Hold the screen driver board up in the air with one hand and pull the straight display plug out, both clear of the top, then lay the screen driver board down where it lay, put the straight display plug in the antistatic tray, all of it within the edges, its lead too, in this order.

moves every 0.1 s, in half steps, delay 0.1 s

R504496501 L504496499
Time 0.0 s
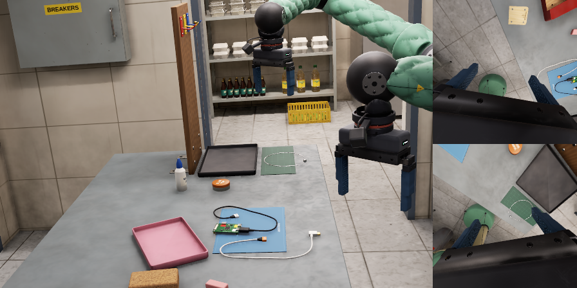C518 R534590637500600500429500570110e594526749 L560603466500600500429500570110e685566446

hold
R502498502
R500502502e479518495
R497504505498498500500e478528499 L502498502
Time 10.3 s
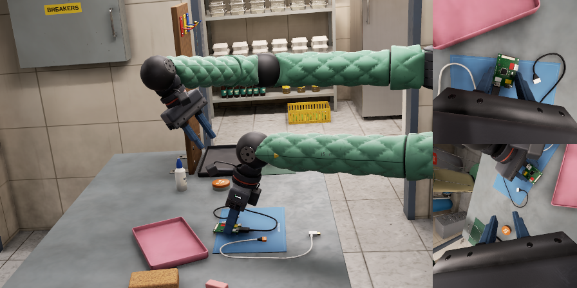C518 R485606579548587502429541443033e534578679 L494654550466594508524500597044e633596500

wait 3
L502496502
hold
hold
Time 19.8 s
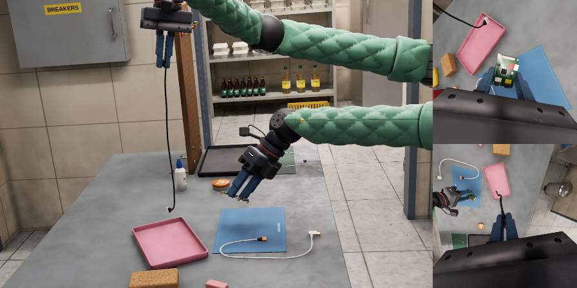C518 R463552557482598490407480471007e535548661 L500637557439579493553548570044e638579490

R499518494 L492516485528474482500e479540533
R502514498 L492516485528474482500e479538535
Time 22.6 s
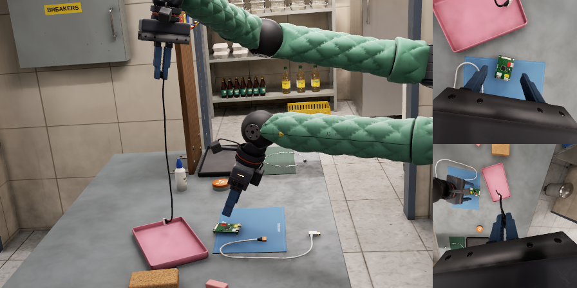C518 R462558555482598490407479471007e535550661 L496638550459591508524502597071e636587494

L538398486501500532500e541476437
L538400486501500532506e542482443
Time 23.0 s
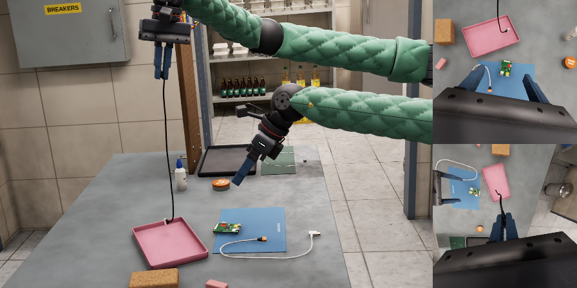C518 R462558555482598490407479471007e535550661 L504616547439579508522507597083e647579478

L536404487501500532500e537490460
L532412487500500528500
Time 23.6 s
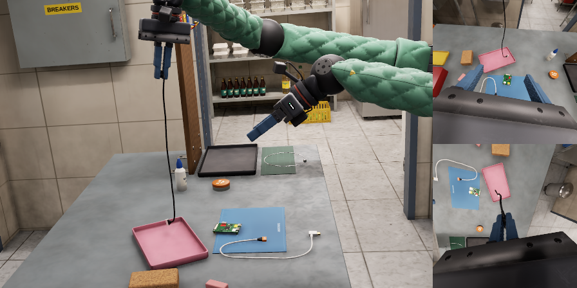C518 R462558555482598490407479471007e535551661 L513592543419558508520514597089e659574465

hold
R506494499
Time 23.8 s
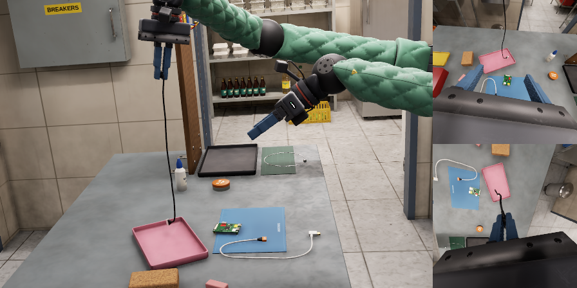C518 R462558555482598490407479471007e535551661 L513591543418557508519514597089e659574465

hold
hold
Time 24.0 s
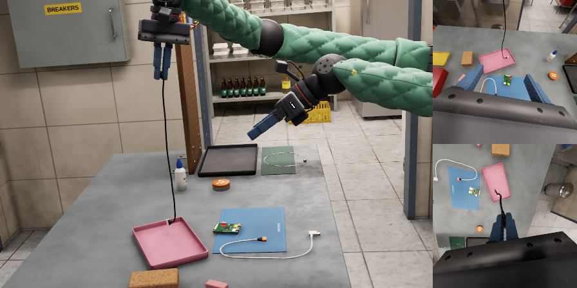C518 R462558555482598490407479471007e535551661 L513591543418557508519514597089e659574464

hold
R504496501
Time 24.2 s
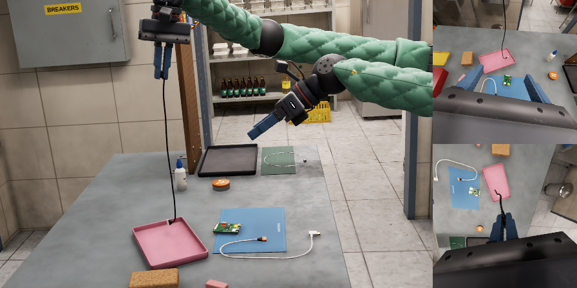C518 R462558555482598490407479471007e535551661 L513591543418557508519514597089e659574464

L504496499
hold
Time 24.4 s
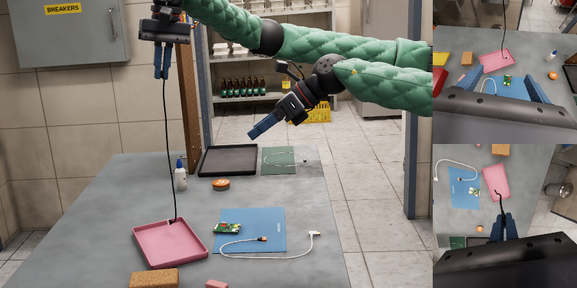C518 R462558555482598490407479471007e535551661 L513591543418557508520514597089e659574465

hold
hold
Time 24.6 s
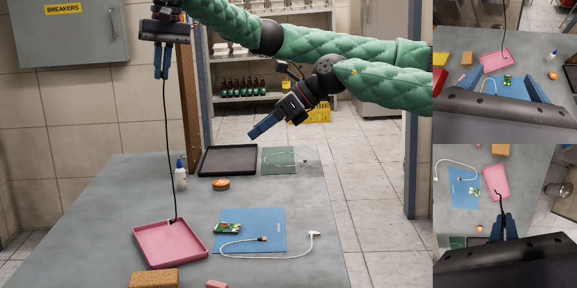C518 R462558555482598490407479471007e535551661 L513591543418557508520514597089e659574464

hold
hold
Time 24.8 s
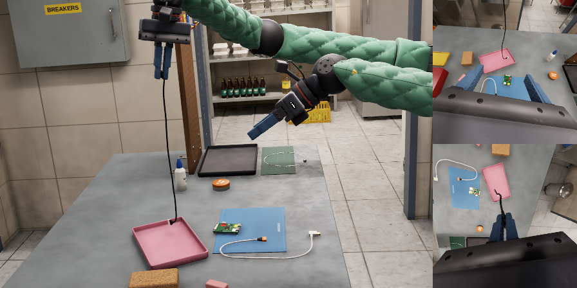C518 R462558555482598490407479471007e535551661 L513591543418557508520514597089e659574464

R498518484506476501500e495504468
R489542467510452502500e493508454
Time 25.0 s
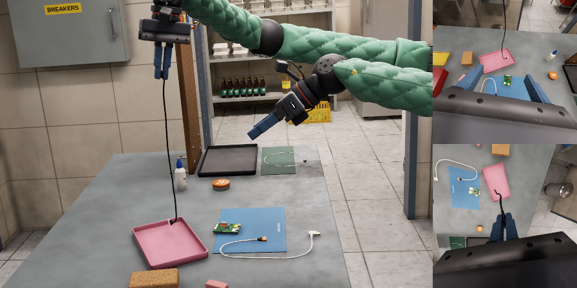C518 R462558555482598490407479471007e535551661 L513591543418557508520514597089e659574464

R484552460512442502500
R482552460512438502500
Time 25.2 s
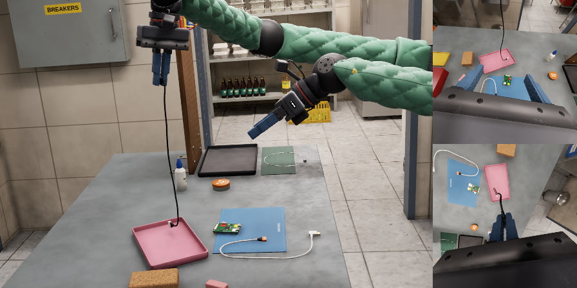C518 R461562552483598491413480454007e534551658 L513591543418557508519514597089e659574464

R485548464510444502500
R489548467508452503500
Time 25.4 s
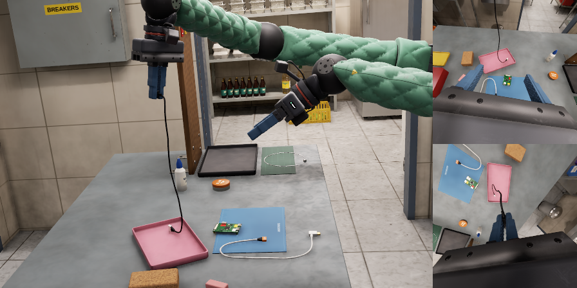C518 R458569547485598492427483434007e534553653 L513591543418557508520514597089e659574464

R494550471506466501500
R502548471 L504496501
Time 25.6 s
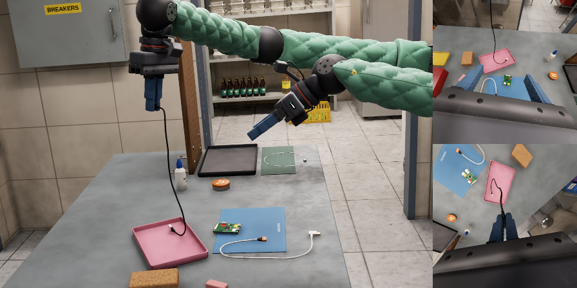C518 R456575544485599492441485420007e533555650 L513591543418557508520514597089e659574464

R512550472500512498500e496522462
R520552473495538495500e495522464
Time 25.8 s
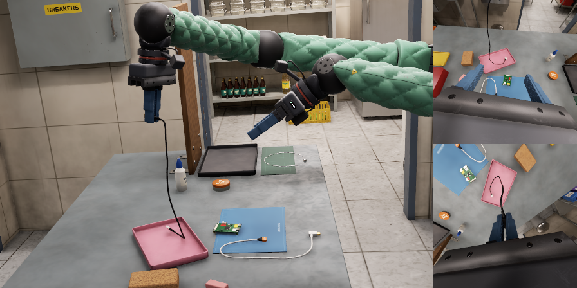C518 R456581541486599493446486417007e533557647 L513591543418557508520514597089e659574464

R529550476493560493500e496528472 L504496501
R535550479493576491500e496530476
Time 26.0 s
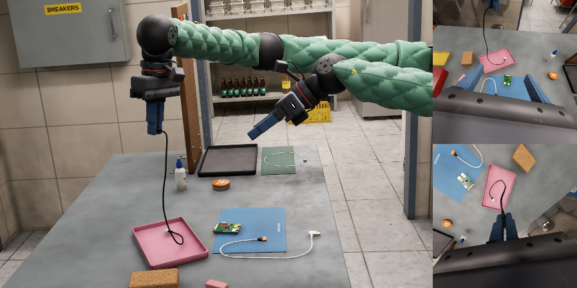C518 R458587537487599493435486425007e532559646 L513591543418557508520514597089e659574464

R538548484491588491500e495530482
R539550488491594491500e496532488
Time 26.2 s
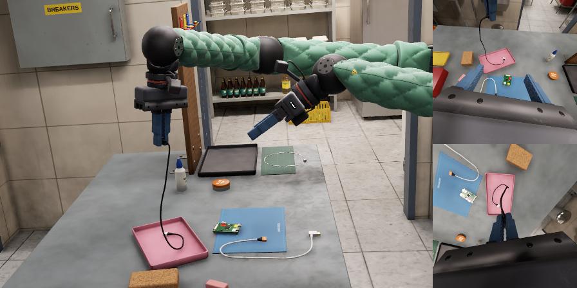C518 R461593535488599494417487446007e532561646 L513591543418557508519514597089e659574464

R532548497491594491500e497530492
R525552504493592491500
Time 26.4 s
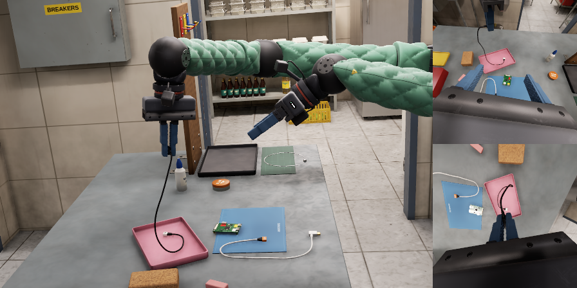C518 R465599534489599494403488480007e531564647 L513591543418557508520514597089e659574464

R513552516493588493500
R502552530495584493500
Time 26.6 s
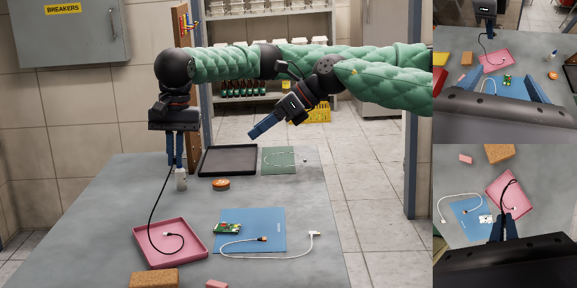C518 R467605534491599495402491516007e531567649 L513591543418557508520514597089e659574465

R493554546495580493500e499532518
R488556556495580493500e500528526
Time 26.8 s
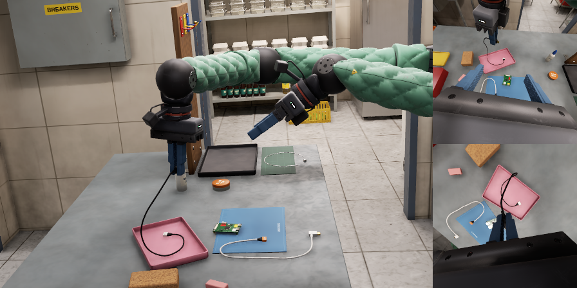C518 R467611537492600496411494546007e531570652 L513591543418557508520514597089e659574465

R484554559495580495500e500530524
R482554557497582494500e501532520
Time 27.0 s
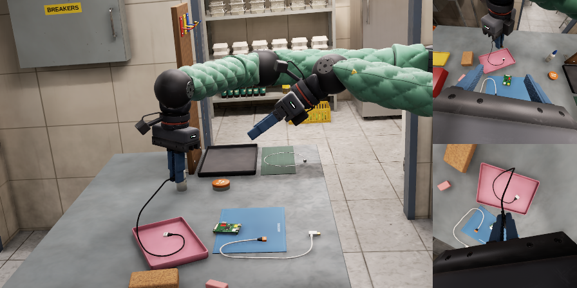C518 R466618543493600496429498571007e531572657 L513591543418557508520514597089e659574465

R484552543497580494500e499530504
R488552530497580494500e499526496
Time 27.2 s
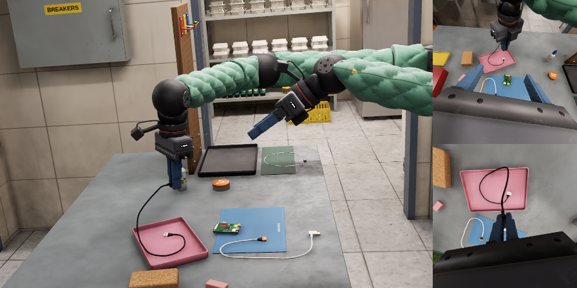C518 R463624550494600497455500589007e531575661 L513591543418557508519514597089e659574464

R496550511497580496500
R499546492497580496500 L504496499
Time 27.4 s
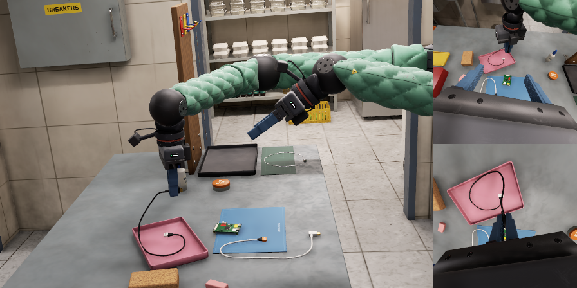C518 R462631553496600497485502599007e531577663 L513591543418557508520514597089e659574464

R502546473499582496500 L504494499
R505544463499580496500e495524436
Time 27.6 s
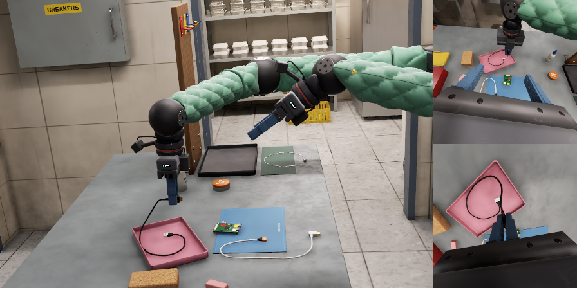C518 R461637552496600498515503599007e531580662 L513591543418557508520514597089e659574464

R507544454499582496500e495524428
R507542452500580498500e497528428
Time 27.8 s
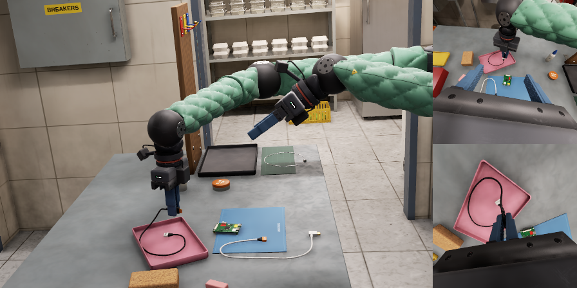C518 R461642548498600499545502589007e531582657 L513591543418557508520514597089e659574464

R509542454500574498500e497528426
R508532460500564498500 L502496502
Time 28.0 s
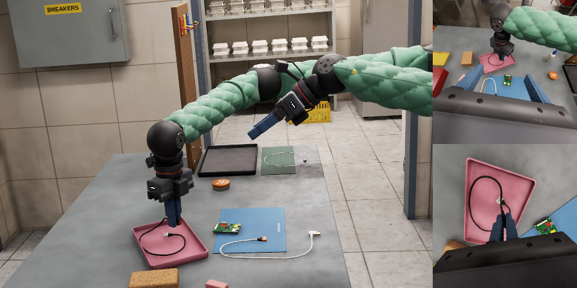C518 R462647543499600500570501571007e530584651 L513591543418557508520514597089e659574464

R506518473500544500500
R506512483500528500500
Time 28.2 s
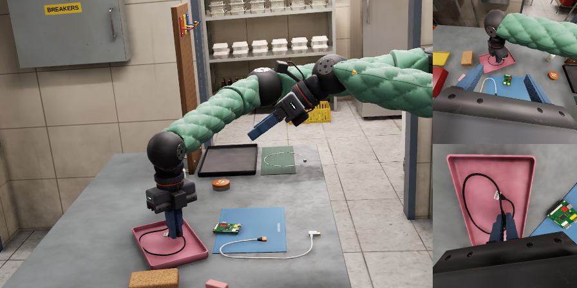C518 R462652539500600500586500552007e530585647 L513591543418557508520514597089e659575465

R503502493500514500500
hold
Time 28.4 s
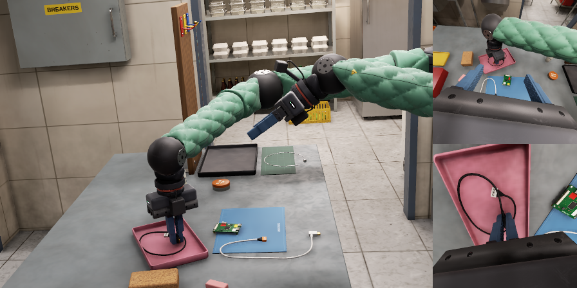C518 R462654536500600500591500542007e530586644 L513591543418557508520514597089e659575465

hold
R504496499500500500500
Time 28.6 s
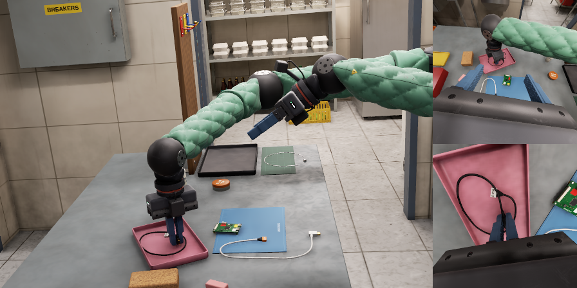C518 R462654536500600500592500540007e530587644 L513591543418557508519514597089e659575465

R504496499500500500514
L504496499
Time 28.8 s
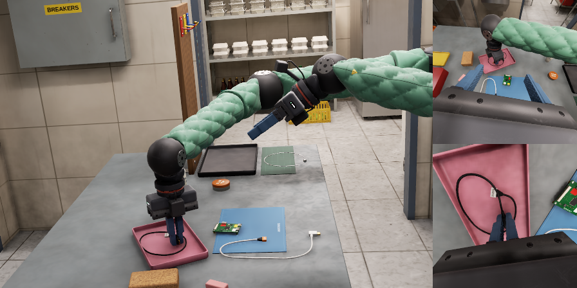C518 R462654536500600500592500540007e530587644 L513591543418557508519514597089e659575465

L504496499
hold
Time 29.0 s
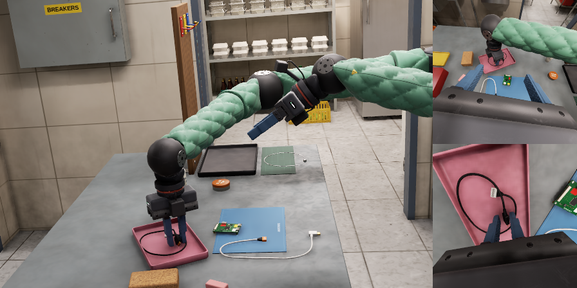C518 R462654536500600500592500540021e530587644 L513591543418557508520514597089e659575465

hold
hold
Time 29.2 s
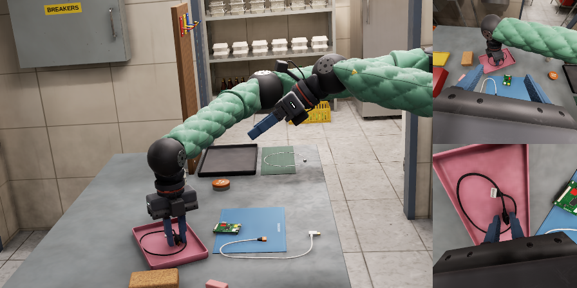C518 R463654536500600500592500540021e530587644 L513591543418557508520514597089e659575465

hold
R502490502
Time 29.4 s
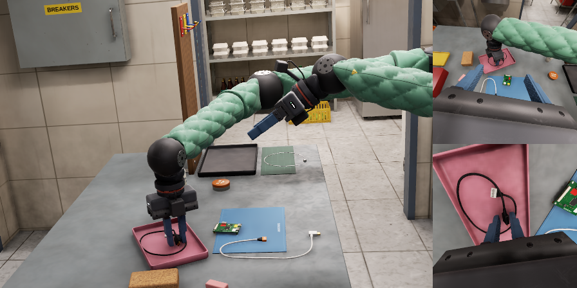C518 R462654536500600500592500540021e530587644 L513591543418557508520514597089e659575465

R502484502
R504474499
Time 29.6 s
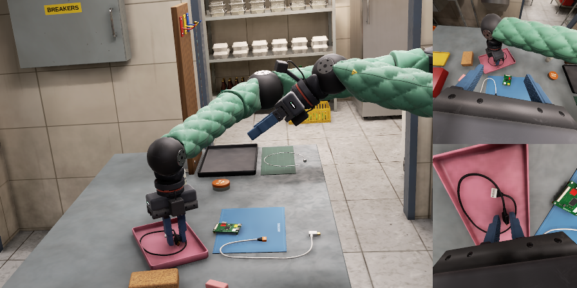C518 R462653536500600500592500540021e530587644 L513591543418557508520514597089e659575465

R504462499
R502450500
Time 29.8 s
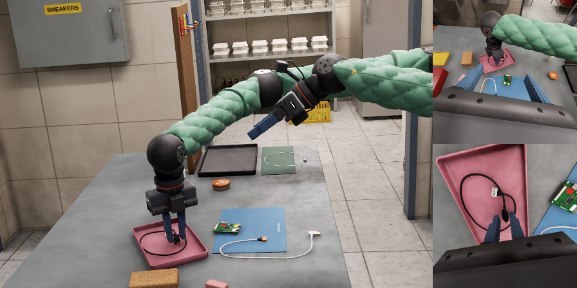C518 R463650536500600500592500540021e530586644 L513591543418557508520514597089e659575465

R502442502500500500506
R504432501
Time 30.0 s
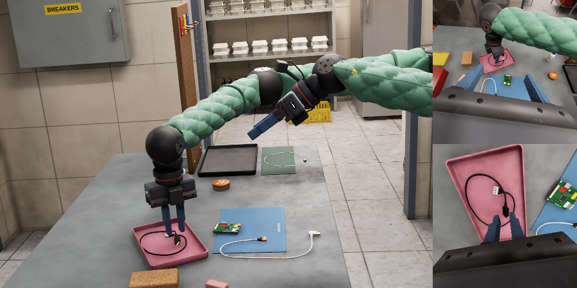C518 R462645536500600500592500540021e530584644 L513591543418557508520514597089e659575464

R503426504500500500516e500476476
R498424514e502474488
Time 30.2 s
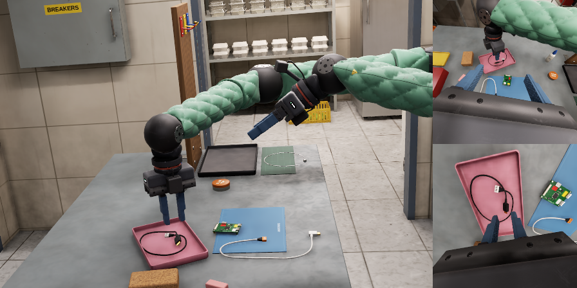C518 R463638536500600500592500540036e530582645 L513591543418557508520514597089e659575464

R494428531500502500514e502478500
R490442554
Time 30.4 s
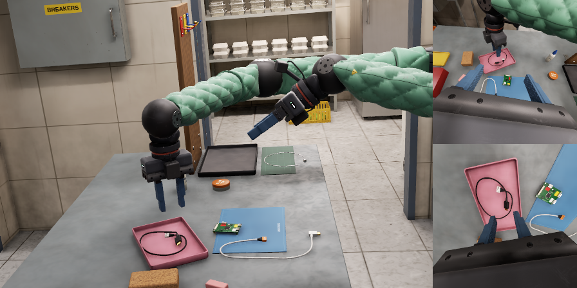C518 R462630539500600500592500540047e530578646 L513591543418557508520514597089e659575465

R484454571500500500514
R478462586
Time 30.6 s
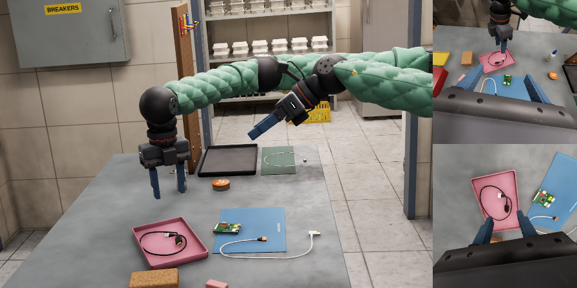C518 R460624546500600500592500539061e531575650 L513591543418557508520514597089e659575465

R480470586500500500512
R481472580
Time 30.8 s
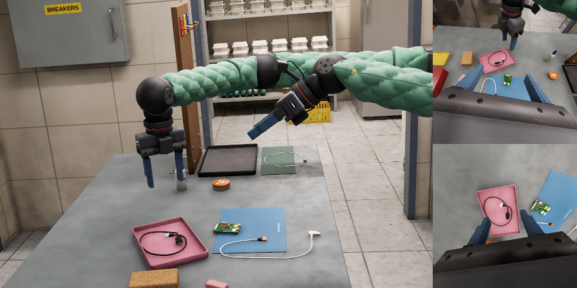C518 R457621555500600500592500539075e531574658 L513591543418557508520514597089e659575465

R486474571502500500503e504494526
R491480550
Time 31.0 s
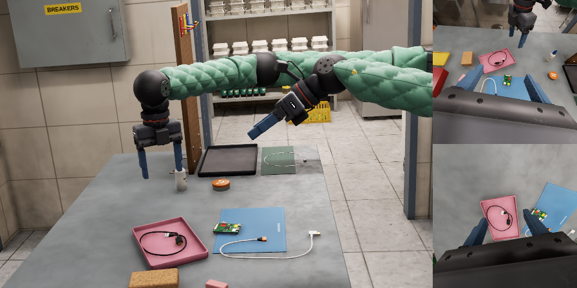C518 R455618564500600499592500539080e532574664 L513591543418557508519514597089e659575464

R494486531
R498492514
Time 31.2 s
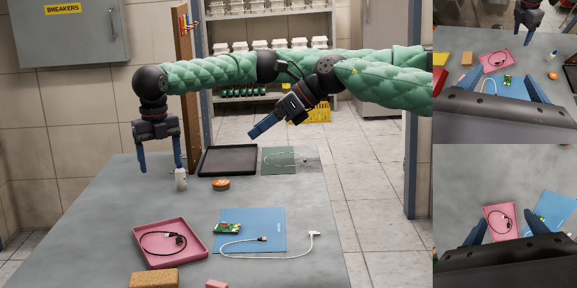C518 R454617568500600500592500539080e532573668 L513591543418557508519514597089e660575464

hold
hold
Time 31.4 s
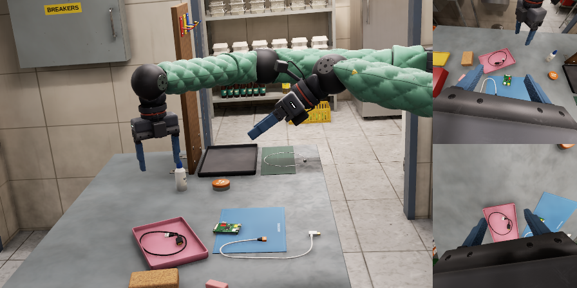C518 R453616570500600500592500539080e532573669 L513591543418557508520514597089e659575464

hold
hold
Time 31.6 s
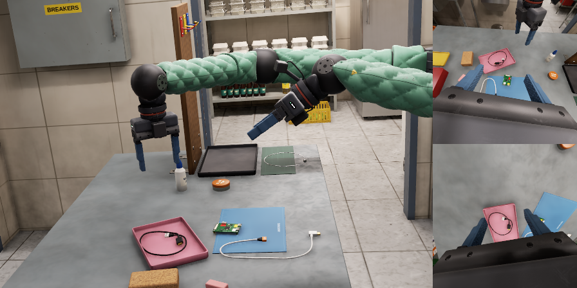C518 R453616570500600500592500539080e532573669 L513591543418557508520514597089e659575464

R504496499
R504496499
